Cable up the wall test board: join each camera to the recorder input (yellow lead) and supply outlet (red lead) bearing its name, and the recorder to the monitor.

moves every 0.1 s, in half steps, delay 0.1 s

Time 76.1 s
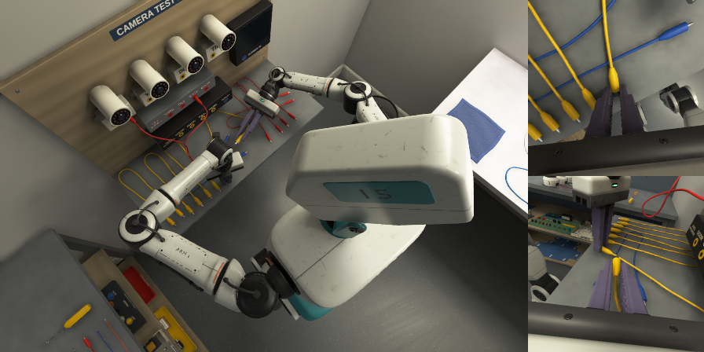C570 R489740373447536423418500557013e585692388 L477757338500600500592500538012e436674277

R492470507500528508500e574482517 L498458499500508500500
R490454509500542513500 L491448492500524500500
R486442510498554513500 L488448487500544500500
R487438512496558514500 L485452484500556500500
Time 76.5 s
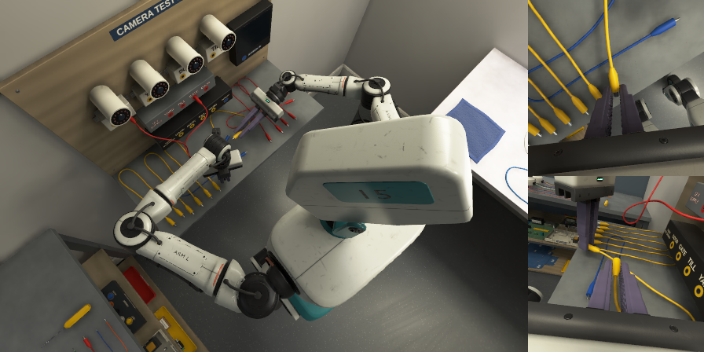C570 R487733375428532439434495575013e599689390 L476748337500600500597500526012e435670276

R490438514493558512500 L482460483500560500500e490476474
R490442514491558511500 L481466485499560498500e494476479
R490444514488558510500 L483468484498562501500e494480481
R488464516487558504500 L483472484498562501500
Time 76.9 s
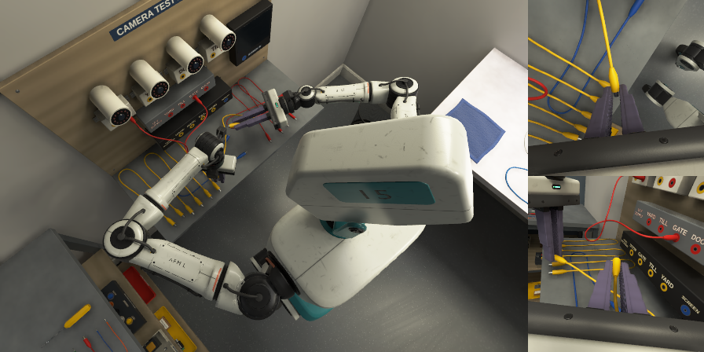C570 R485721378408524470468495595013e619686388 L473740334500600500599500487012e432665270

R484488517485558500500 L483474486500562500500
R483520518484558496500 L483478486500560500500
R485546519484558490500 L483478486500560500500
R489558518488558489500 L483480486498562501500
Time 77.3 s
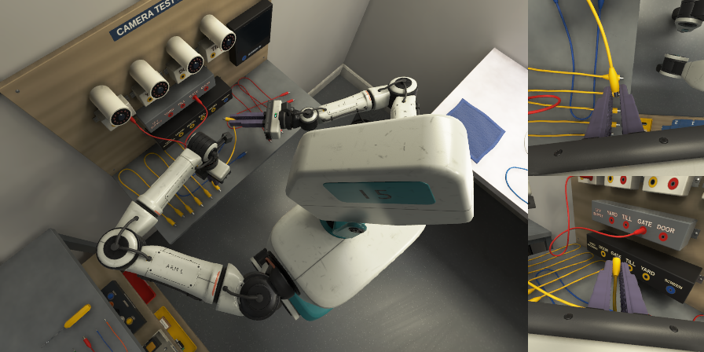C570 R481720381404523514516507598013e619686389 L469734330500600500579500439012e431663266

R493560517494558487500 L485482486498562501500
R496560520500558485500 L486484488500562500500
R494554523506556486500 L486484488499562498500
R478542536509546489500 L486488488498562499500
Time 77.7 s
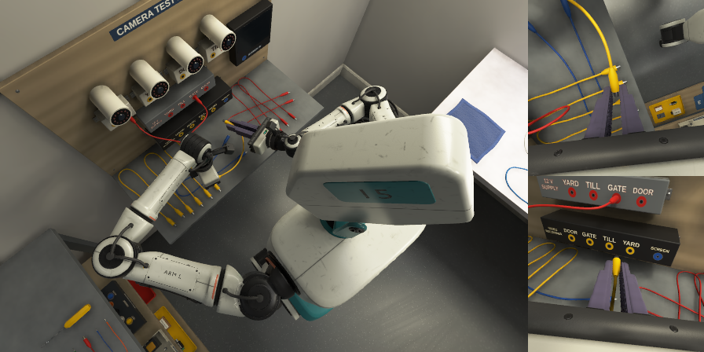C570 R479733385421533551556507583013e600697388 L465730327500600500543500410012e430663261

R461528552508532493500 L486490490500558500500
R459514550503518497500 L489492491500550500500
R466504540 L491494492500538500500e499494490
R482498522 L497496497500522500500
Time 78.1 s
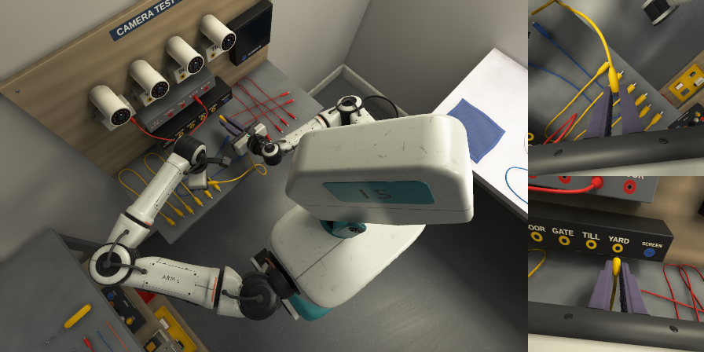C570 R473738393434534568572500569013e583703382 L463728325500600500508500400012e429663258

hold
R501498502
L500500500
R499500502
R494500506
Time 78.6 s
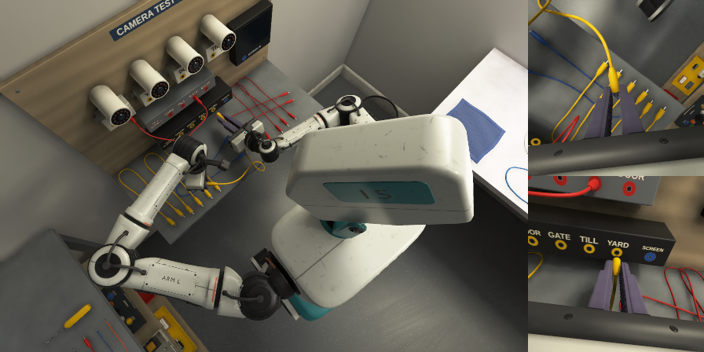C570 R471738396435534568572501569013e582703382 L462727325500600500498500400012e429662257

R488500510501500498500
R487500512
R487500512
R486500510
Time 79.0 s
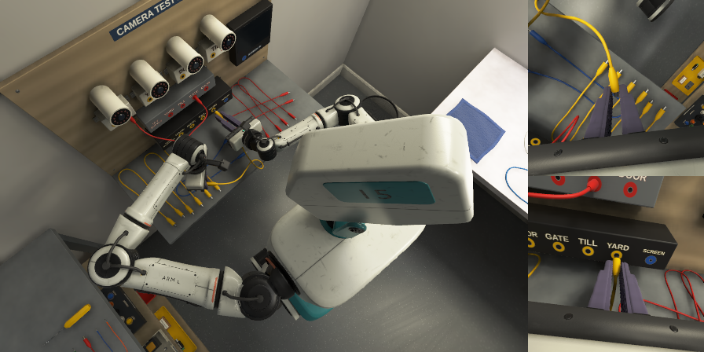C570 R469738398435534568572499569013e580702382 L462727325500600500498500400012e429662257

R487498512
R488498514
hold
R488500514
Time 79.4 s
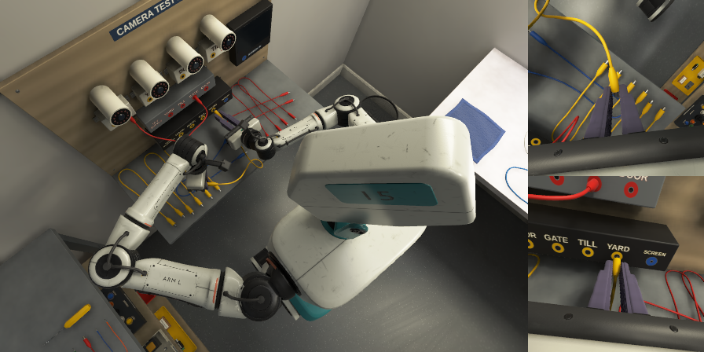C570 R468738398435535568572499569013e579702382 L463727325500600500498500400012e429662257

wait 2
R492498509
R497498505
R502496499
R506496494
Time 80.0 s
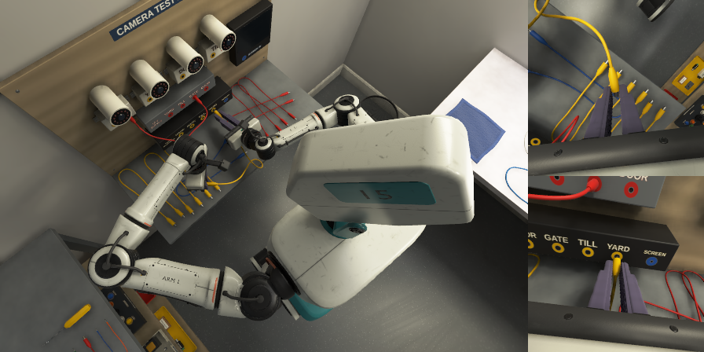C570 R468738398435535568572499569013e580702382 L462727325500600500498500400012e429662257

R506498494
hold
R497500503
R492500507
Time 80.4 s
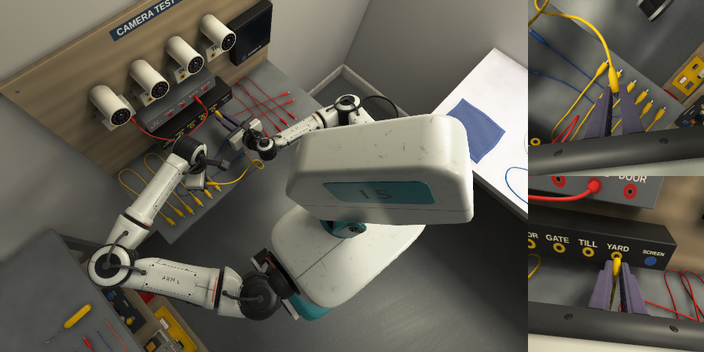C570 R469737398435534568572499569013e580702382 L462727325500600500498500400012e429662257

R488500510
R490500509
R492500509
hold
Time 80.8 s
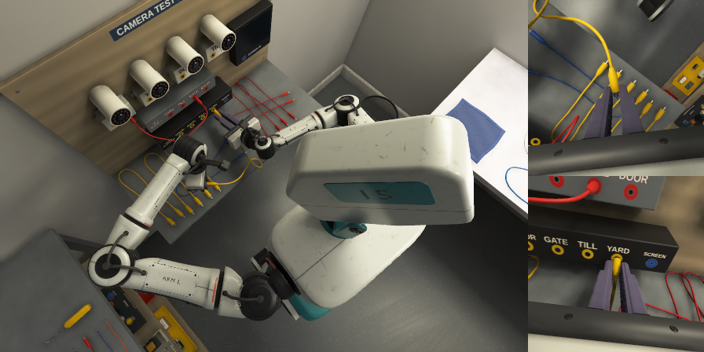C570 R467737399435534568572499569013e579702382 L462727325500600500498500400012e429662257

hold
hold
R493500511
R490498514
R486498517
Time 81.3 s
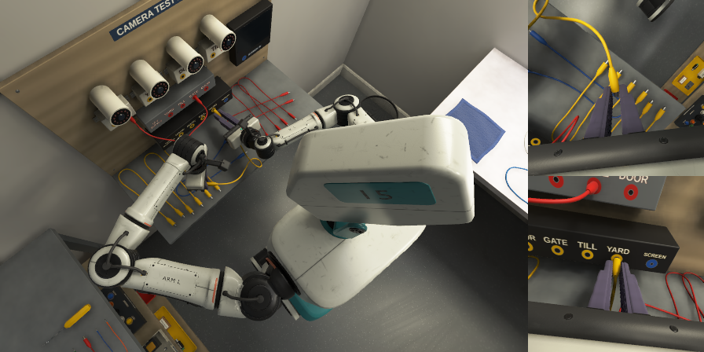C570 R467737399435534568572499569013e579702382 L463727325500600500498500400012e429662257

R483498520
R480498523
R480498525
R484496522
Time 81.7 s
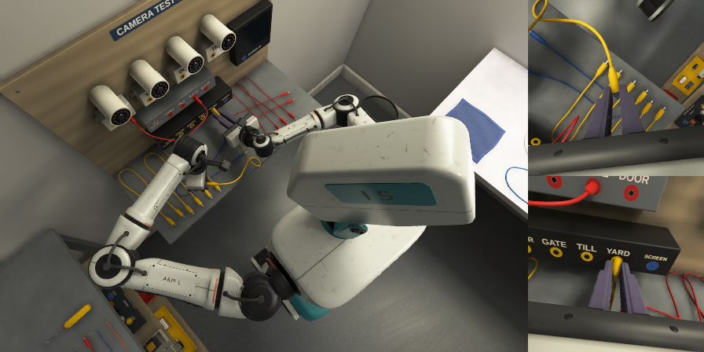C570 R466737400435535568572499569013e578701382 L463727325500600500498500400012e429662257

R485496519
R490496514
R494498508
R499498502
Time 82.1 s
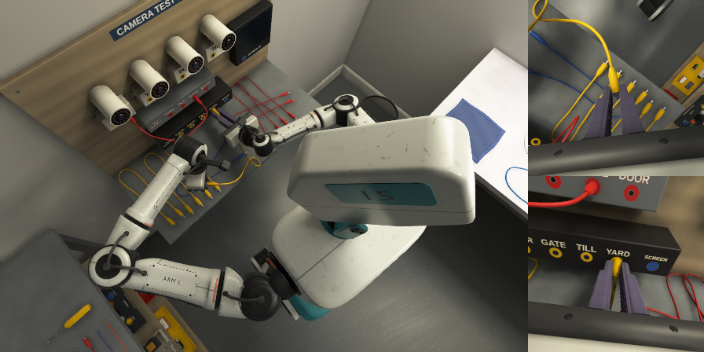C570 R466737400435536567572499569013e578701382 L463727325500600500498500400012e429662257

R503498497
hold
hold
hold
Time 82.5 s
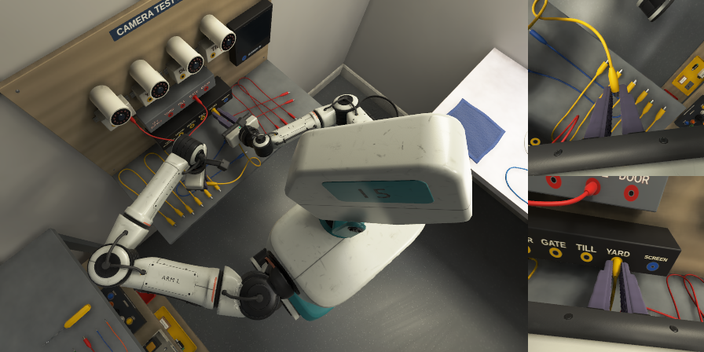C570 R466737400435535568572499569013e579702382 L462728325500600500498500400012e429662257

R503498497501500502511
hold
hold
hold
hold
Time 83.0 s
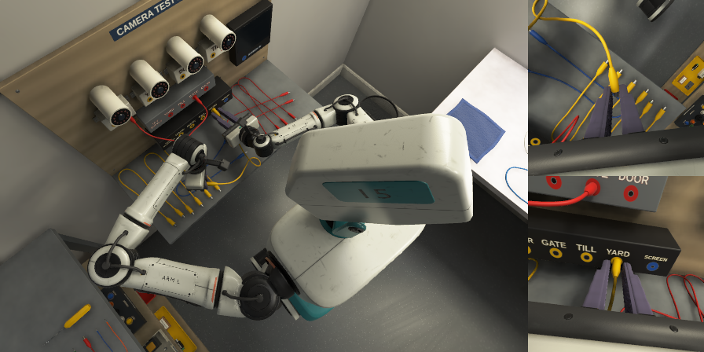C570 R466737400435534568572500570024e579702382 L462727325500600500498500400012e429662257

hold
R508500491
R522498476
R538494461e519498507
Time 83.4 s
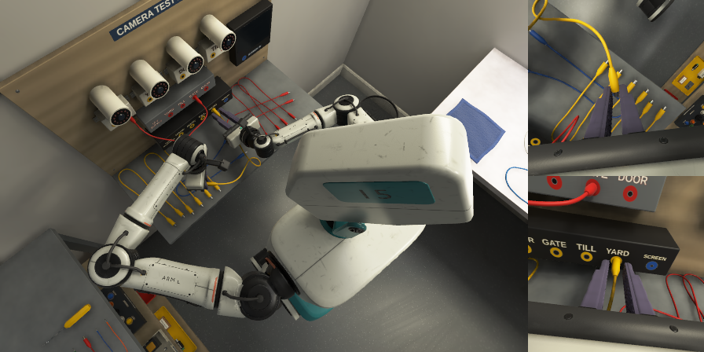C570 R467737399435534568572500569024e580702382 L462728325500600500498500400012e429662257

R551490449500496500500
R561484439500490500500
R572480428499482498500
R574476421502470499500
